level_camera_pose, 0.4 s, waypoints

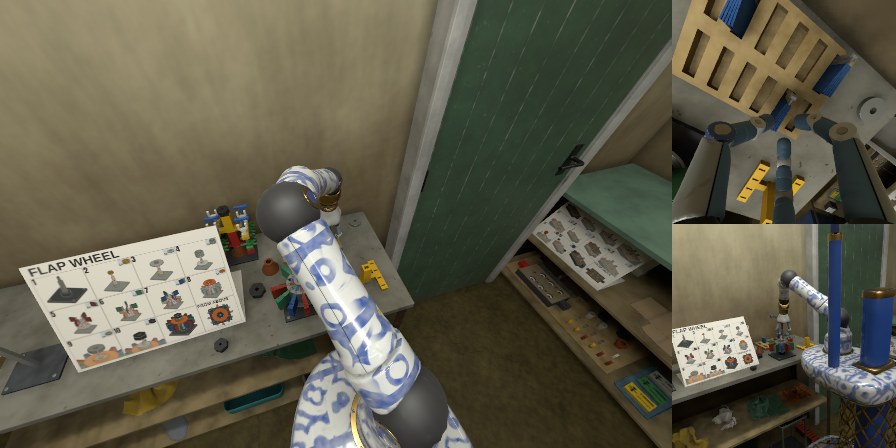R -32 667 607, -5 99 14, 93 0 36, 26, tips 0 -21 146, 19 11 147, -18 10 146. Base. Camera 748, 0 72 70, 100 0 0
R492667402495599514593500536026t500500500i500500500m500500500 B500500500

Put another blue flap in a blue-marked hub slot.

R492673401495599514593500536026t500501500
